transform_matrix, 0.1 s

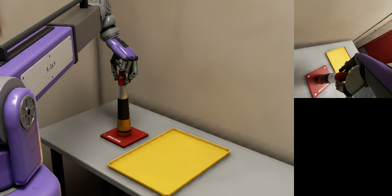R 605 388 1016, -18 6 -98, 52 -84 -15, 25, tips 15 26 122, 23 65 123, 6 65 123, -9 29 64, -18 31 56. Base. Camera -109 -681 1483, 56 73 -39, 79 -61 -1
matrix: 0.832 0.523 -0.184 0.605 0.540 -0.840 0.057 0.388 -0.125 -0.146 -0.981 1.016; gripper: 0.025; thumb: 0.015 0.026 0.122; index: 0.023 0.065 0.123; middle: 0.006 0.065 0.123; ring: -0.009 0.029 0.064; little: -0.018 0.031 0.056
base: 0.000 0.000 0.000

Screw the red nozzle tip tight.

matrix: 0.426 0.886 -0.185 0.605 0.897 -0.440 -0.045 0.389 -0.122 -0.147 -0.982 1.016; gripper: 0.031; thumb: 0.014 0.022 0.122; index: 0.023 0.072 0.123; middle: 0.006 0.070 0.123; ring: -0.008 0.029 0.066; little: -0.018 0.031 0.057
